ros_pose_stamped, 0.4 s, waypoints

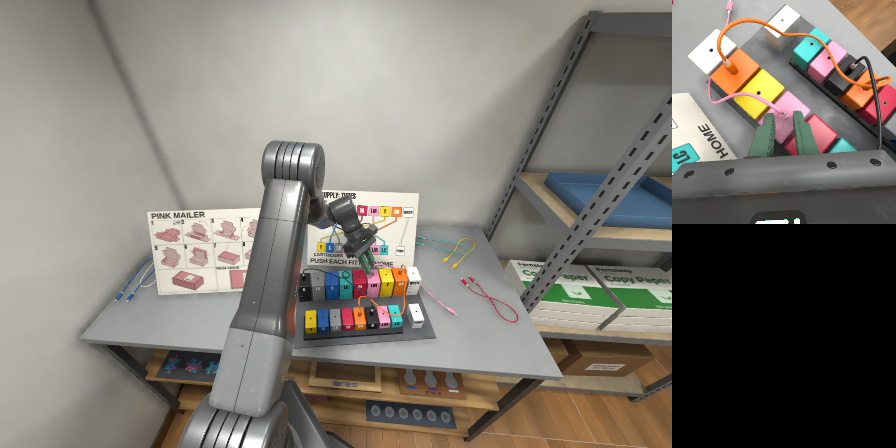R 304 -514 121, -54 -10 -84, -23 97 3, 21. Base. Head -38 39. Camera -100 -56 791, 62 -48 -62, -61 -79 0
pose: {position: {x: 0.3036, y: -0.5143, z: 0.1210}, orientation: {x: 0.113, y: -0.951, z: 0.020, w: 0.286}}
gripper: {position: 0.0206}
base: {forward: 0.0000, left: 0.0000, turn_left: 0.000}
head: {pan: -0.656, tilt: 0.672}

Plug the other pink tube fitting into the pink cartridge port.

pose: {position: {x: 0.2977, y: -0.5267, z: 0.2616}, orientation: {x: 0.332, y: -0.914, z: 0.027, w: 0.232}}
gripper: {position: 0.0276}
base: {forward: 0.0000, left: 0.0001, turn_left: 0.000}
